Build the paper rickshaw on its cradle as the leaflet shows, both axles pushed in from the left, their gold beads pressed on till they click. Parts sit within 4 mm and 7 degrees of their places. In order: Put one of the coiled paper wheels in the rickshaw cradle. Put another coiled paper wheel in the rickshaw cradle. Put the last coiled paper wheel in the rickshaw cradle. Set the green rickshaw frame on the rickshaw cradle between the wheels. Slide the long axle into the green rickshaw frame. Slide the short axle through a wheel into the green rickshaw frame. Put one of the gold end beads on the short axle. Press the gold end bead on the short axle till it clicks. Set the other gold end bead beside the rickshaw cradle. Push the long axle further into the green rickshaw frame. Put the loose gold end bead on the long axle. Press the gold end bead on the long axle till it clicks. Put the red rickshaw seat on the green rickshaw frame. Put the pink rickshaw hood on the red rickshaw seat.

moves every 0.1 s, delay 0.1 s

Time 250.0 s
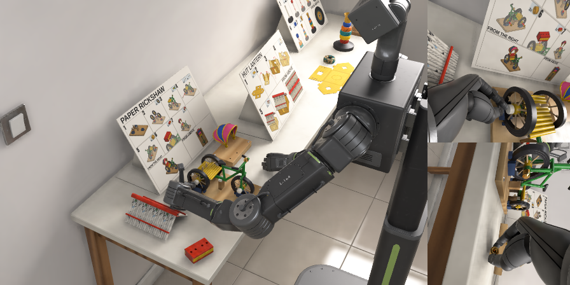C537 R551797605473562573404486476005t512526605i513549606m506537557r491535550l482534545e635758634 L485787568563539567575447460000t509461602i518461605m505463558r492465551l482466546e529736482

Li499500500
Lt502499500
R501500500
hold
hold
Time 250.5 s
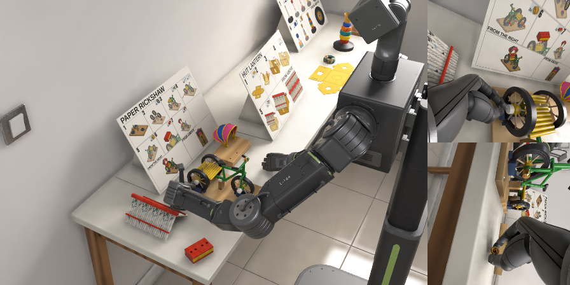C537 R551797606473562573404486476004t512526605i513549606m506537557r491535550l482534545e635758635 L485787568563539567575447460000t508461602i517460605m505463558r492465551l482466546e529736482

hold
Rt501503499i501497499
Rt501500500i500499500
Rt500499500i500501500
Rt500498500i500502500 Lt502500500
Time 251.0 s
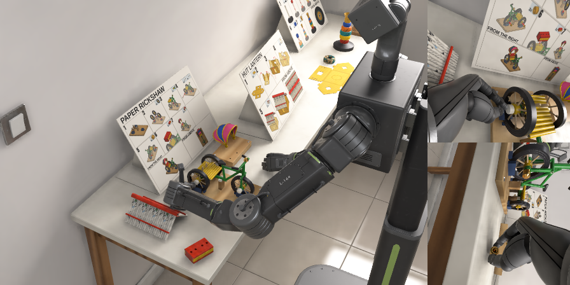C537 R552797605473562573404486476006t512525605i513550607m506537557r491535550l482534545e635758634 L485787568563539567575447460000t508461602i517460605m505463558r492465551l482466546e529736482

Rt500498500i500502500
Rt500497500i500503500
Rt500491500i499510499m500500502r500500502l500500501
Rt500490500i499508499r500499503
Rt501491499 Li501500500
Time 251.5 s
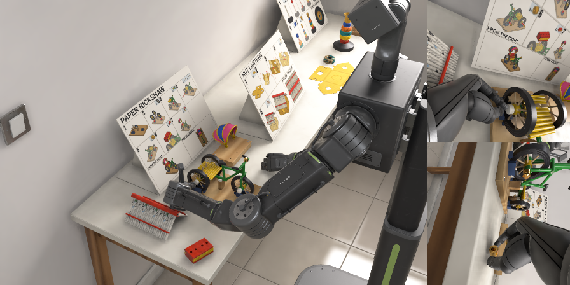C537 R551798606473562573404486476017t511518605i513558606m506537559r491535552l482534546e635758634 L485787568563539567575447460000t508462602i517460605m505463558r492465551l482466546e529736482

Ri500501500m500500502r500499503l500500501
Rl500500501
Rm500500502l500500501
Rt502499501r500500501l500500501
Rm500500501l500500501 Li499500500
Rt503500501m500500501l500500501
Rt503501501
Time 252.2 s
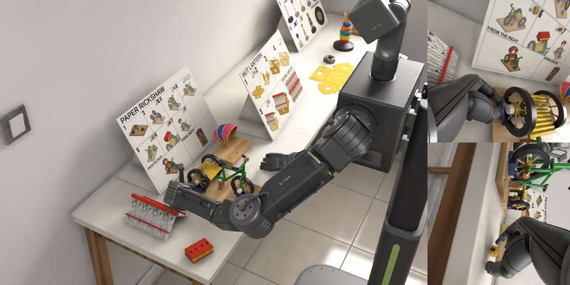C537 R551797605473562573404487476022t512514604i513559606m506537561r491534555l481534548e635758634 L485787568563539567575447460000t509461602i518460605m505463558r492465551l482466546e529736482

hold
Rt503501501
R501499502496499499500t503502500e505500501
R501497503489498496500l501500501e514499501
R501496504482498494500t503502500e519499502
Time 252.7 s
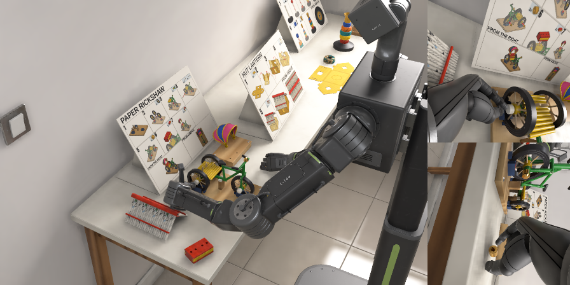C537 R552797605473563573404487476021t512515605i513559606m506537562r491534555l481534548e636758634 L485787568563539567575447460000t508461602i517460605m505463558r492465551l482466546e529736482

R500496504479498493500t503502500e515496506
R500496504479498493500l500499500
R500496503479498493500
R500496503479498493500t500501500l500499500
R500497503479498493500t498501500l500500501
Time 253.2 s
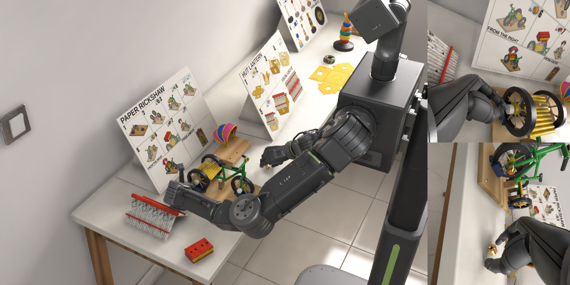C537 R552797606480585549403491476018t515517605i513559606m506537562r491533555l482533549e641756638 L485787568563539567575447460000t508461602i517460605m505463558r492465551l482466546e529736482

R500497504479498493500t498502500
R500498504479498493500
R499498503479498493500
R499498504479499493500
R500499503479499492500
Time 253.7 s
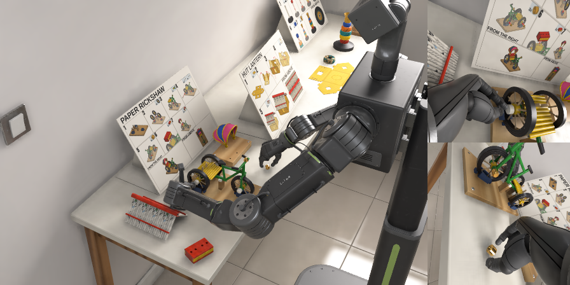C537 R551796607490598519403494476016t513519605i513559606m506537562r491533555l482533550e641750647 L485787568563539567575447460000t508461602i517460605m505463558r492465551l482466546e529736482

R500500503479499492500
R500500504479499493500 Li501500500
R500500503478500493500
R500500503478500493500
R500501503478500493500
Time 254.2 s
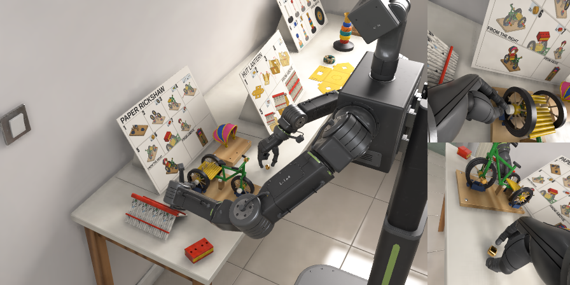C537 R551796607502599486403498475016t513519605i513559606m506537562r491533555l482533550e639744653 L485787568563539567575447460000t509461602i518460605m505463558r492465551l482466546e529736482

R500501504479500493500
R500501504479500494500 Li499500500
R500502503478500495500
R500502502478501495500
R500503502478501495500
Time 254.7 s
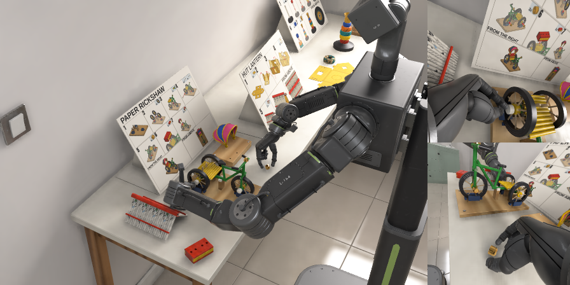C537 R551797608513586451403500475016t513519605i513559606m506537562r491533555l482533550e637741656 L485787568563539567575447460000t509461602i518460605m505463558r492465551l482466546e529736482

R500503502478500495500
R500503501482500496500
R500501500
hold
R501500499499500500500
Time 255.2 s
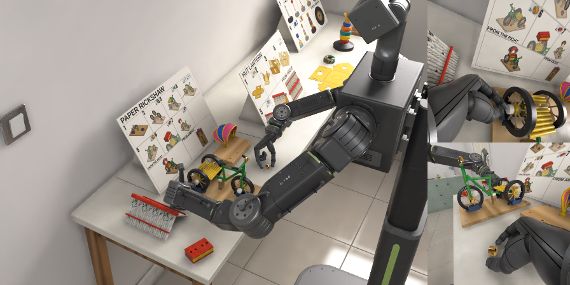C537 R551798608518570431403500476016t513519605i513559606m506537562r491533555l482533550e635744653 L485787568563540567575447460000t509461602i518460605m505463558r492465551l482466546e529736482

hold
hold
R501499500
Rt500506500i500494500
hold
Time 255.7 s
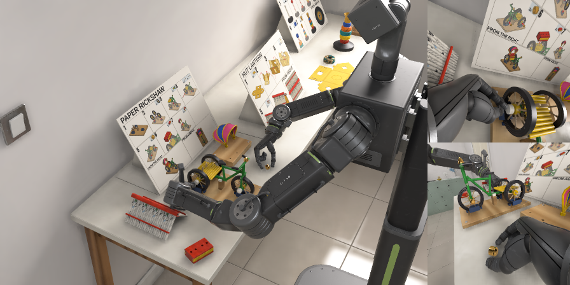C537 R551798608518569430403500475016t513519605i513559606m506537562r491533555l482533550e635745652 L486787568563539567575447460000t509461602i518460605m505463558r492465551l482466546e529736482

Ri500493500
Rt500505500i501493500
Rt500505500i501493500
Rt500505500i501493500
Rt500504499i501494498
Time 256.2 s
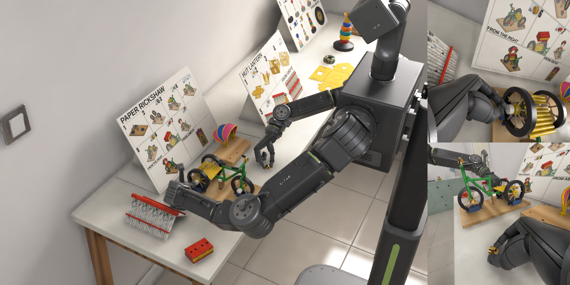C537 R551798608518569430403500476005t513526605i513551607m506537562r491533555l482533550e635744653 L485787568563539567575447460000t509461602i518460605m505463558r492465551l482466546e529736482

Rt500508497i501491496m500500498r500500498l501500498
Rm500500497
Rt501512497i502489497r500500497
Rm500500497l500500498
Rr500500498
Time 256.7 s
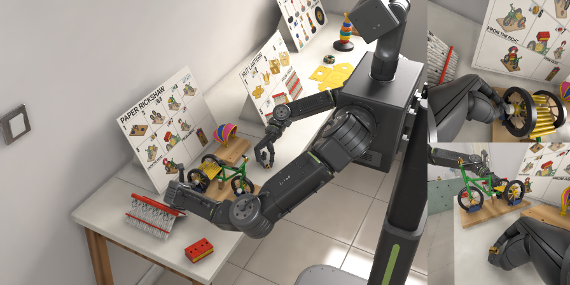C537 R551798608518569430403500476004t513526605i513549606m506537559r491533553l482533548e635744653 L485787568563539567575447460000t509461602i518460605m505463558r492465551l482466546e529736482

hold
Rm500500497r500500498l501500498
hold
hold
Rm500500499r500501498l500501498
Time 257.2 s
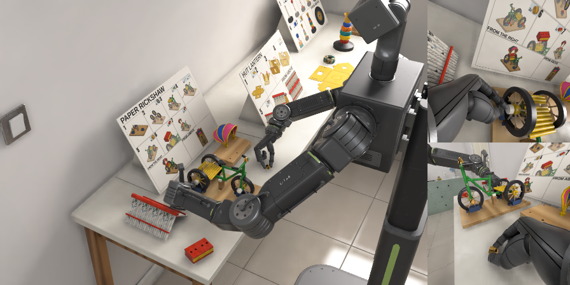C537 R551798608518569430403500476004t513527605i514549607m506537556r492533551l482533546e635744653 L485787568563539567575447460000t509461602i518460605m505463558r492465551l482466546e529736482

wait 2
R501498500
R501494499
R498486498500501500500t502511497r500501500
R494480496500503499500
R484481496500509497500
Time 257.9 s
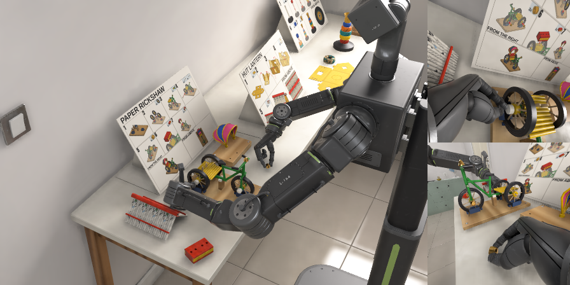C537 R550795607517569430403500476004t513527605i514549607m506537555r492535549l482534544e635743654 L485787568563539567575447460000t509461602i518460605m505463558r492465551l482466546e529736482

R475485496499515495500
R469490497499519494500
R467493498499521494500
R467495498499521494500
R467495499499521494500
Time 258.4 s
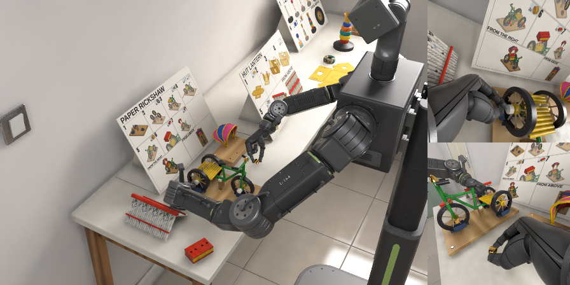C537 R538789606505567426400509501004t513527605i514549607m506537555r492535549l482534544e629742654 L485787569563539567575447460000t509461602i518460605m505463558r492465551l482466546e529736482

R467495498500521494500 Lt501500500
R467495498500522494500
R467495498500522493500
R466495498499522493500
R465495498499521494500
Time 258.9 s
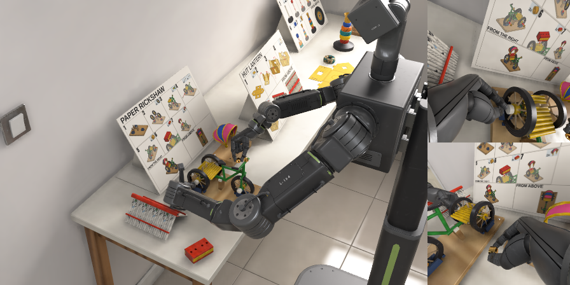C537 R522787605488567427408520533004t513527605i514549607m506537555r492535549l482534544e620746649 L485787568563539567575447460000t508462602i518460605m505463558r492465551l482466546e529736482

R465496497500520494500
R468499496500514496500
R473501495501508498500 Lt502499500
R484501496t503511497r500501499
hold
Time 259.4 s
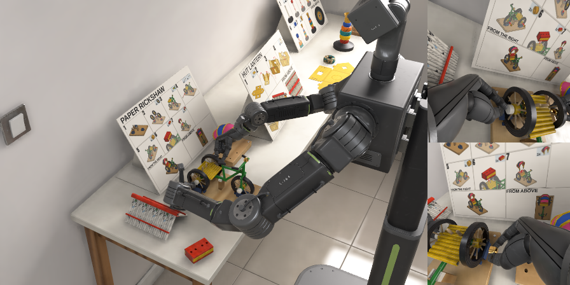C537 R506787603477567430419526552004t513527605i514549607m506537555r492535549l482534544e609748640 L485787568563539567575447460000t508461602i518460605m505463558r492465551l482466546e529736482

R500500500500501500500
hold
hold
hold
R500499498t500510497
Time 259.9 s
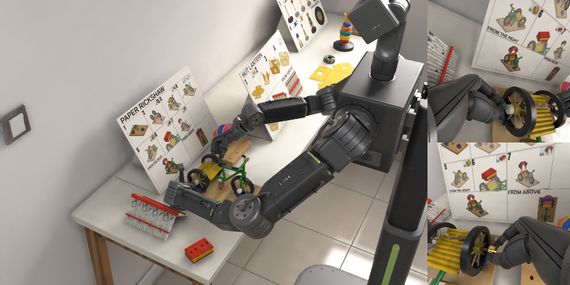C537 R506787603476568430419526553004t515527605i514549607m506537555r492536548l482534544e609749640 L485787568563539567575447460000t508461602i518460605m505463558r492465551l482466546e529736482

R499499496
R499499495
R499499495
R499499496 Li500501500
R499499496e495497500
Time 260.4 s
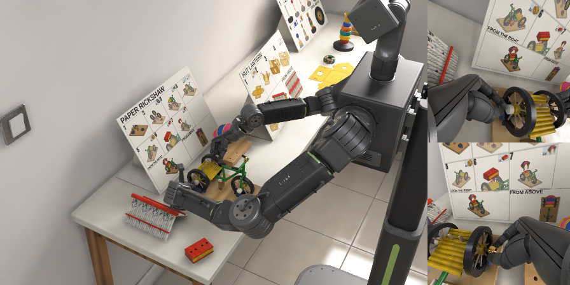C537 R505787601476568430419526553004t515527605i514549607m506537555r492536548l482534544e608749638 L485787568563539567575447460000t508461602i518460605m505463558r492465551l482466546e529736482

R499499496
R499499497
Lt502500500
Li500499500
hold
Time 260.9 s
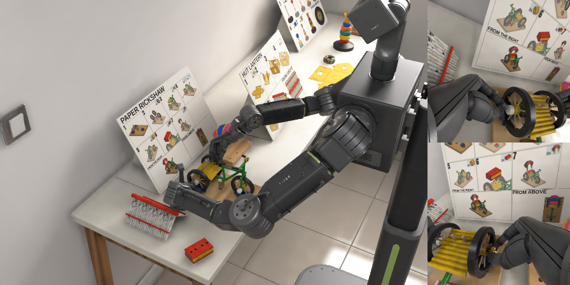C537 R504787600476568430419526553004t514527605i514549607m506537555r492536548l482534544e607748638 L485787568563539567575447460000t508462602i518461604m505463558r492465551l482466546e529736482

Lm500500501r500500501
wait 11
Lm500500499
hold
hold
hold
hold
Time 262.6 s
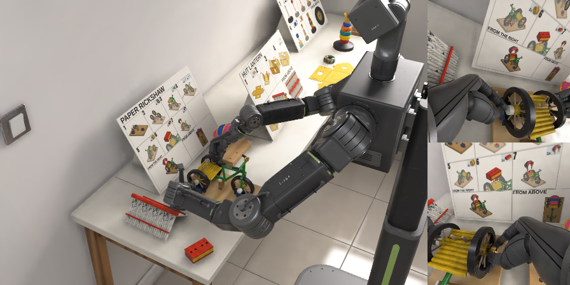C537 R504787600476568430419526553004t514527605i514549607m506537555r492536548l482534544e607748638 L485787568563539567575447460000t508462602i517462604m505463558r492465552l482466547e529736482

hold
Lt502499500
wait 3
Lm500500501
hold
Rt502509498i501490497
Rt501504499i500496499
R501500500t500499500i500501500
Rt500499500i500501500
Rt500498500i500502500
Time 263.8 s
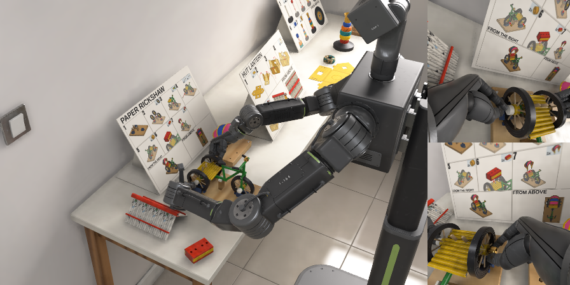C537 R504787600476568430419526553006t514525605i514551607m506537555r492536548l482534544e607748638 L485787568563539567575447460000t508462602i517461604m505463559r492465552l482466547e529736482

Rt500498500i500502500 Ll500501501
Rt500496500i500505500
Rt499494500i499508499m500500503r500498502l500500501
Rt499496500i499506499m500499505r500498503l500499505
Rt499499499i499503499m500499506r500499505
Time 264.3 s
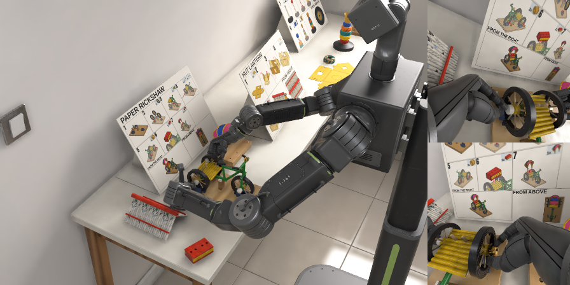C537 R504787600476568430419526553015t513520605i513558606m506537557r492534550l482534545e607748638 L485787568563539567575447460000t508462602i517461604m505463559r492465552l482467547e529736482

Rr500500504l500499503
Rr500500503l500500501
Rm499500502l500500501 Lt502500500
Rr500500502
Rm500501501
Rl500500501 Lt502499500
Ll501500499
hold
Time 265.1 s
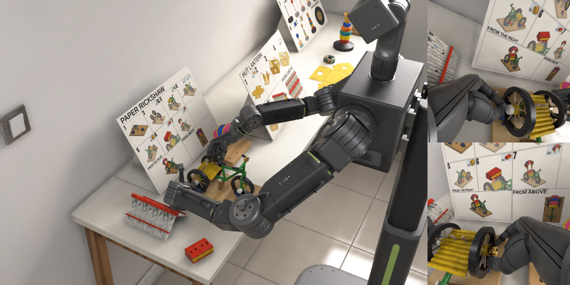C537 R504787600476568430419526553014t513520604i513559606m505537562r492534555l482533549e607748638 L485787568563539567575447460000t508462602i517461604m505463559r492465552l482467547e529736482

hold
R504500504499500501500
R506500509497501503500
R507500510492502506500 Lt502500500
R506500507488502509500
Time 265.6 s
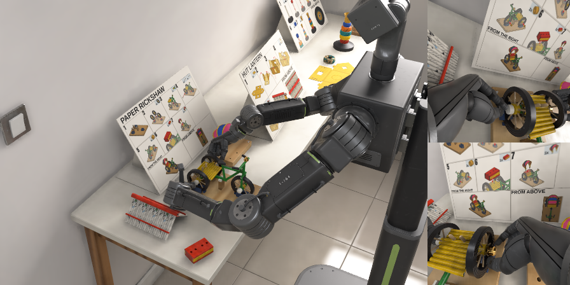C537 R505787602474565429419526553014t513520604i513559606m506537562r492534555l482533550e610749640 L485787568563539567575447460000t508462602i518461605m505463559r492465552l482467547e529736482

R506502505485503511500
R505502505485503511500 Lt502499500
R503502504489503508500
hold
R501499501498501502500
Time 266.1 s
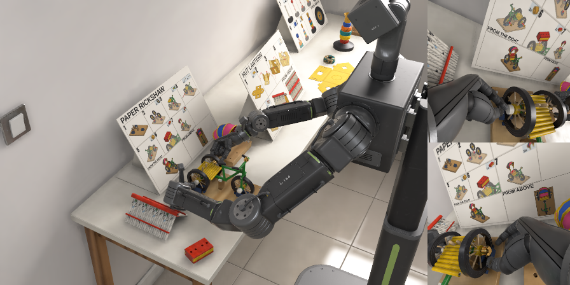C537 R506787604464546419418525551014t513520604i513559606m506537562r492534555l482533550e615751640 L485787568563539567575447460000t508462602i518461605m505463559r492465552l482467547e529736482

R501499500 Lt502500500
hold
hold
Lt502499500
hold
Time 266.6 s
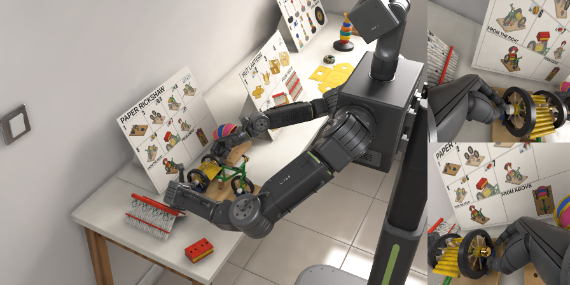C537 R506787604463545419418524551014t513520604i513559606m506537562r492534555l482533550e615751640 L485787568563539567575447460000t508462602i518461605m505463559r492465552l482467547e529736482

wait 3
Lt502500500
hold
Rt500503500i500495500
Rt500504500i500494500 Lt502499500
Rt500504500i500494500
Rt500504500i501494500
Rt500503500i501494500
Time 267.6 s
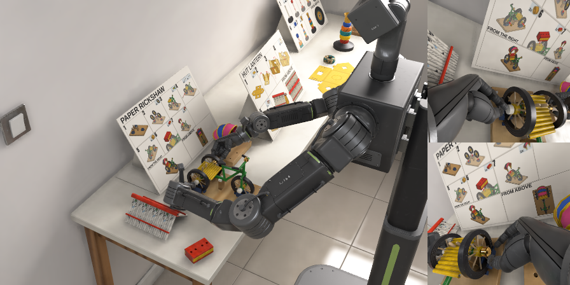C537 R506787604463545419418524551008t513524604i513553606m506537562r492534555l482533550e615751640 L485787568563539567575447460000t508462602i518461605m505463559r492465552l482467547e529736482

Rt500503500i501494500
Rt500504500i501494500
Ri501494499
Rt499504500i500495499 Ll500500501
Rt500504500
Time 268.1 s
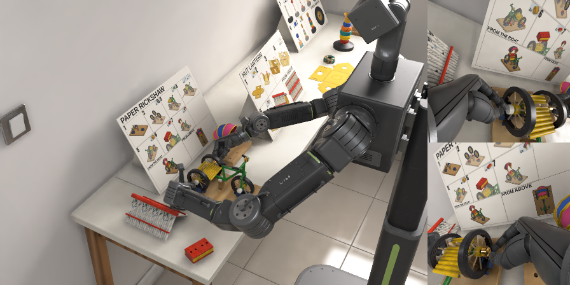C537 R506787604463545419418524551000t513530604i514543605m506537562r492534555l482533550e615751640 L485787568563539567575447460000t508462602i518461605m505463559r492465552l482467547e529736482

Rt500504500
R501499499t500504500 L501500500499500501500
R500499497t500505500
R499499496t500502500 L502500500
R499499496t501505498i501494498m500500499r500500499l501500499 L502499501
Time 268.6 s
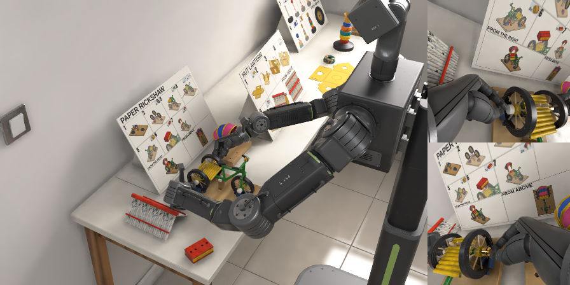C537 R506787603463545419418524551000t512533605i514543606m506537562r492534555l482533550e615751639 L485787568563541566575447461000t508462602i518461605m505463559r492465552l482467547e529736482

R499500496t501505498i501493498m500500497r500500498l501500498 L503499503
R498500495t501508497i501490497 L504500505
R498500493i502491497m500500497r500500498l500500498 L506500506t502500500
R497500492m500500497r500500498l500500498 L507501507t502495500i500502499r500500499l500499499
R497501491r500500498 L507501507i501502499m500500499
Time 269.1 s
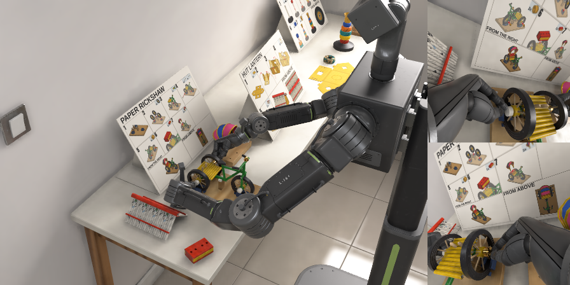C537 R505787603462545419418524552000t511533604i514542605m506537559r492534553l482533547e614751639 L485787569563541566576447461000t508462602i517461604m505463559r492465552l482467547e529736482

R497500490i501492497 L508501508t503494500i500502499
Rr500501498l500501499 Lt504490497i500505497
R498499490t504510497i501492497m500500499l500501499 L509500507t505487496i500508496m500500498r500500498l500500498
Rt504511496i501491496m500500498l500501498 Lm500500497
R500499492t505513496i501490496r499501498 L509500505r500500498
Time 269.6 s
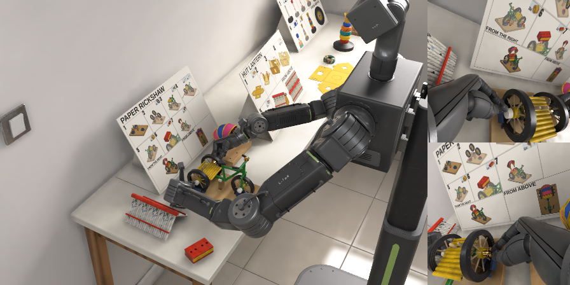C537 R504788602462545419418525552000t509533604i515539604m506537556r492535550l482534545e614752638 L485787570562541567576447461000t506458602i515464603m505463557r492465550l482466545e529736482

R502498495m500500498l500500498 L508500500t507489497m500500498r499500498l500499498e498498500
R504498498m500500498r500501498 L506499497m500500498
R505498501i502489495r500501498 L504499496t508489497i502509496r500499498
R506498503m500501498l500501499 L502499494m500500498r500499499
R505498503t504507498i501494498m500501500 L500499492t507490497i502509496r500499499l500500499
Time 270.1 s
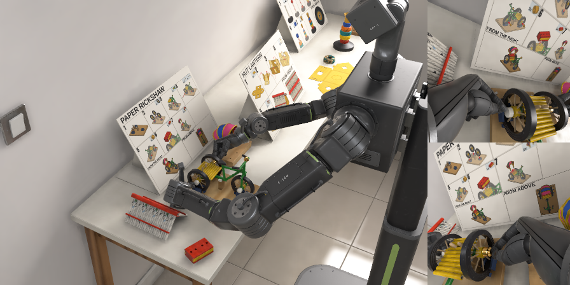C537 R505787603462545419418524551000t509535604i515540605m506537553r492536547l482535543e615752639 L485787569563541566575447461000t506458603i515464603m505461556r492465548l482465543e529735481

R504499503t504508498m500500501r500499501l500500501 L498499491t506496499i501501500
Rt504509497i500493497m500499502r500499502 L495499491t506505501i500493503m500503500r500501502l501501502
Rt504508498i501493498 L495500492t506505500m500503503r500501505l501501505
Rt504509497i501493497m500500502l501499501 L497499494t505505500i500493502m500502504r500501506l501502505
Rt504510497i502491497m500500501 Lm500501504r500501505l500501504
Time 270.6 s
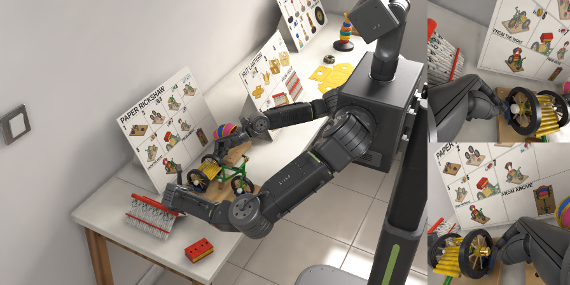C537 R506787604463545419418524551000t510534604i515540605m506537555r492535549l482535544e615751640 L484787565563540566575447461000t507461603i516463604m505463558r492465551l482466546e529735481

Rt503502500i499501500m500500502r500500502l501499502 Lt504503501i500495502m500500503l500501503
Rt503502500i499503501m500500503r500499503l500499503 Lt504501501i500496502
Rt503504499i500499499m500500504r500499504l500499503
Rt503506498i501496498m500500502r500499502l500500501
Rr500500499 Lt504499500i501498501m500500499r500500499l500499499
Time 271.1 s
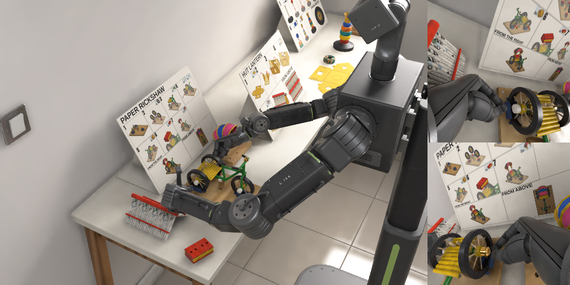C537 R506787604463545419418524551000t510535605i515542605m506537559r492534553l482533547e615751640 L483787565563540566575447461000t507461602i516463603m505463561r492466554l482468550e529734480

R501499499t502502499i500499500r500500499 Lt503500500m500500498r500500498l500499498
Rt502493500i499508501m500500501r500500501l500500501 Lm500500497
R501499499t502485501i499515501m500500503r500499503l500499502 Lt502503501i500495502r500499499
Rt501484500i498516500 Lm501500500
Rr500500502l500500501 Lm500500502r500500501l500500501
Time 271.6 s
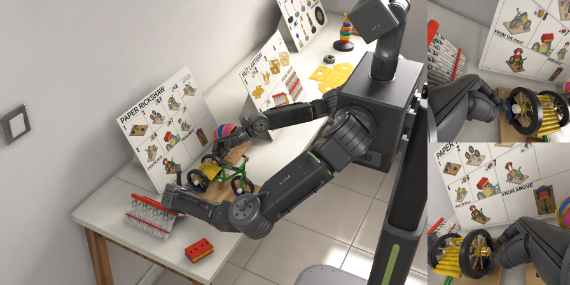C537 R506787603463545419418524551005t512526605i514552606m506537561r492534554l482533548e615751640 L483787565563540566575447461000t508460602i517462604m505463558r492466552l482467548e529734480

Rt500495500l501500501 Lt503502500i501497501m500500502
R501499499t501499500 Lt503501500m500500501
R500499499 Lt503500500i501499501m500500499l501500500
R500499498i500499500 Lt502500500m500500498r500500499l501500499
R499499497 Lr500499498l500500498
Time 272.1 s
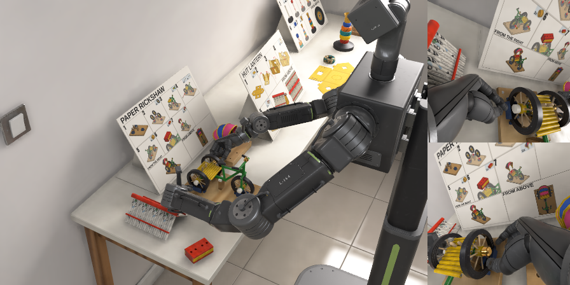C537 R505787603463545419418524551017t512519604i513560606m506537562r492534555l482532550e615751639 L483787565563540566575447461000t508460601i518462604m505463560r492466553l482467548e529734480

R498499495 Lt502501501i500497501
R498499494 Li500497501l500500499
R498499494
R498499495 Lt502501500i500496501
R499499496 Lt502502500m500500501r500501501l500500501
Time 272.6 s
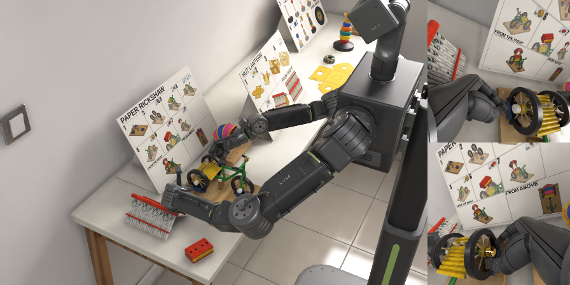C537 R504787601463545419418524551016t512519604i513559606m506537562r492534555l482532550e614752638 L483787565563540566575447461000t508461602i517462604m505463558r492465552l482467547e529734480

R500499498
Lt502500500i501497501
Lt502499500i501497501m500500499l501500500
Lr500499499l501500499
Rt500501500i499498500
Rt500505500i500494500 Lm500500499l500500499
Lr500500499
Rt500504500i501493500
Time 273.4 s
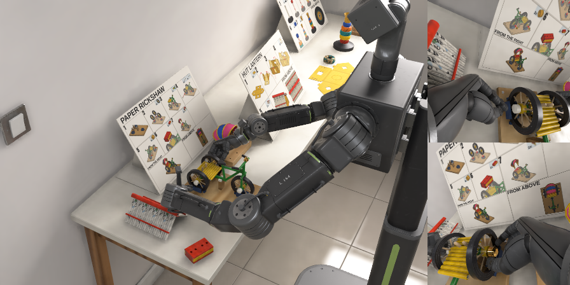C537 R504787600463545419418524551012t513522604i513556606m506537562r492534555l482532550e613752637 L483787565563540566575447461000t508461601i517463604m505463558r492465552l482467547e529734480

Rt500504500i500494500
Ri500494500
Rt500504500i501493500
Rt500503499i501495498
Rt501508498i502491496m500500499r500500499l500501499
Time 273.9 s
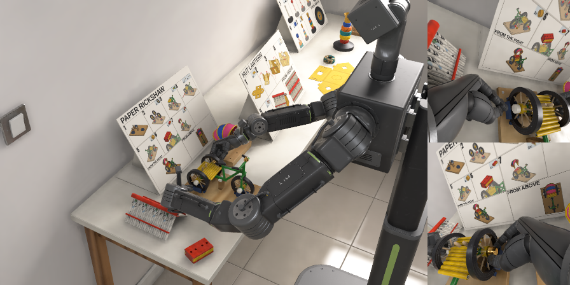C537 R504787600463545419418524551006t513525605i513549607m506537562r492534555l482532550e613752637 L483787565563540566575447461000t508461601i518463604m505463558r492466551l482467546e529734480

Rt501513496i502488494m500500497r500500497l500500498
hold
Rt502514496m500500497l501500498
Rt502513496i502489496m500500497r500500498l501500498
R502499501r500500498
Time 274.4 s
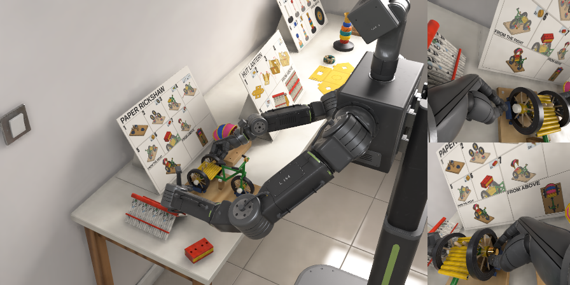C537 R504787600463545419418524551004t512525604i513548605m506537559r492534552l483533547e613752637 L483787565563540566575447461000t508461601i518463604m505463558r492466551l482467546e529734480

R502499502
R502499502m500500497r500500498l500500498
R502499503
hold
R502500502m500500498r500501498l500501499
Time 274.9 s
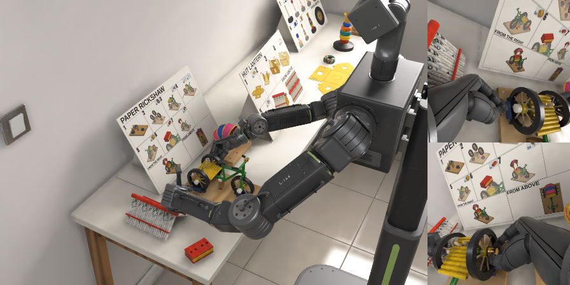C537 R504787601463545419418524551004t513526604i514548605m506537555r492534550l483533545e613752638 L483787565563540566575447461000t508461601i518463604m505463558r492466551l482467546e529734480

hold
hold
R502499502
Rm500501499r499501499l500501499
hold
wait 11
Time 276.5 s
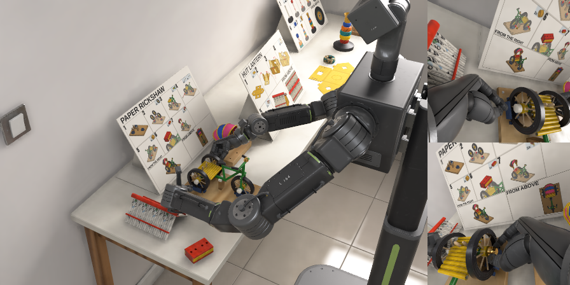C537 R504787601463545419418524551005t513526604i514548605m506538552r491535547l482535543e613752638 L483787565563540566575447461000t508461601i518462604m505463558r492466551l482467546e529734480

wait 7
Rt502512496i501489496r500501499
hold
hold
hold
hold
hold
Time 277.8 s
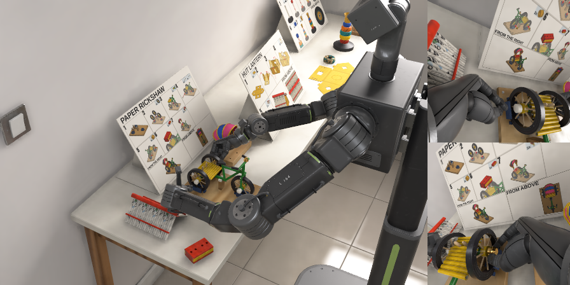C537 R504787601463545419418524551005t513525604i513548605m506538552r491536547l482535543e613752638 L483787565563540566575447461000t508461601i518462604m505463558r492466551l482467546e529734480

hold
hold
hold
hold
hold
